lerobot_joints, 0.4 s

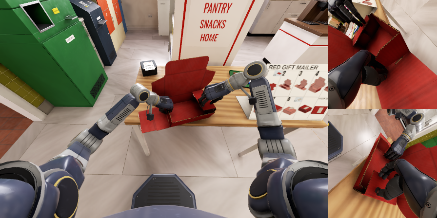R joints 49 57 -47 86 84 -103 -78, 489 -232 901, 24 3 -97, -14 99 -1, 32, tips 14 21 124, 23 69 125, 7 68 125, -10 40 66, -21 39 60. L joints 25 49 -64 91 57 -71 -36, 492 -13 818, 21 1 -98, -16 99 -3, 0, tips 14 -38 124, 20 -52 124, 4 -51 125, -13 -51 121, -28 -51 109. Torso joints 489. Base. Head 0 52. Camera 105 -1 1344, 62 0 -79, 0 -100 0
{"right_j1.pos": 49.4, "right_j2.pos": 57.3, "right_j3.pos": -47.3, "right_j4.pos": 85.7, "right_j5.pos": 83.8, "right_j6.pos": -103.1, "right_j7.pos": -77.7, "right_grip.pos": 33, "right_thumb_x.pos": 14.0, "right_thumb_y.pos": 21.1, "right_thumb_z.pos": 124.1, "right_index_x.pos": 23.4, "right_index_y.pos": 68.5, "right_index_z.pos": 125.1, "right_middle_x.pos": 6.7, "right_middle_y.pos": 67.8, "right_middle_z.pos": 125.1, "right_ring_x.pos": -9.5, "right_ring_y.pos": 40.3, "right_ring_z.pos": 66.1, "right_little_x.pos": -21.4, "right_little_y.pos": 39.0, "right_little_z.pos": 59.6, "left_j1.pos": 24.6, "left_j2.pos": 48.5, "left_j3.pos": -64.2, "left_j4.pos": 91.2, "left_j5.pos": 57.4, "left_j6.pos": -71.2, "left_j7.pos": -35.9, "left_grip.pos": 0, "left_thumb_x.pos": 14.1, "left_thumb_y.pos": -38.5, "left_thumb_z.pos": 123.7, "left_index_x.pos": 20.2, "left_index_y.pos": -52.3, "left_index_z.pos": 124.0, "left_middle_x.pos": 4.4, "left_middle_y.pos": -51.2, "left_middle_z.pos": 124.8, "left_ring_x.pos": -12.8, "left_ring_y.pos": -50.5, "left_ring_z.pos": 120.8, "left_little_x.pos": -27.6, "left_little_y.pos": -50.9, "left_little_z.pos": 109.1, "t1.pos": 489.4, "forward.pos": 0.0, "left.pos": 0.0, "turn_left.pos": 0.0, "pan.pos": -0.1, "tilt.pos": 52.0}

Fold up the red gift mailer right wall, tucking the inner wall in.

{"right_j1.pos": 47.2, "right_j2.pos": 59.8, "right_j3.pos": -46.8, "right_j4.pos": 79.7, "right_j5.pos": 85.1, "right_j6.pos": -104.1, "right_j7.pos": -82.9, "right_grip.pos": 45, "right_thumb_x.pos": 14.8, "right_thumb_y.pos": 17.5, "right_thumb_z.pos": 124.2, "right_index_x.pos": 23.5, "right_index_y.pos": 80.3, "right_index_z.pos": 125.1, "right_middle_x.pos": 6.7, "right_middle_y.pos": 75.4, "right_middle_z.pos": 125.2, "right_ring_x.pos": -9.5, "right_ring_y.pos": 40.4, "right_ring_z.pos": 66.2, "right_little_x.pos": -21.1, "right_little_y.pos": 39.0, "right_little_z.pos": 60.0, "left_j1.pos": 24.6, "left_j2.pos": 47.7, "left_j3.pos": -65.0, "left_j4.pos": 89.9, "left_j5.pos": 57.0, "left_j6.pos": -70.6, "left_j7.pos": -36.8, "left_grip.pos": 0, "left_thumb_x.pos": 16.0, "left_thumb_y.pos": -51.6, "left_thumb_z.pos": 119.0, "left_index_x.pos": 20.2, "left_index_y.pos": -48.1, "left_index_z.pos": 122.6, "left_middle_x.pos": 4.6, "left_middle_y.pos": -47.3, "left_middle_z.pos": 122.9, "left_ring_x.pos": -12.6, "left_ring_y.pos": -49.7, "left_ring_z.pos": 120.4, "left_little_x.pos": -27.6, "left_little_y.pos": -50.8, "left_little_z.pos": 109.1, "t1.pos": 488.6, "forward.pos": -0.1, "left.pos": 0.0, "turn_left.pos": 0.0, "pan.pos": -0.2, "tilt.pos": 51.9}
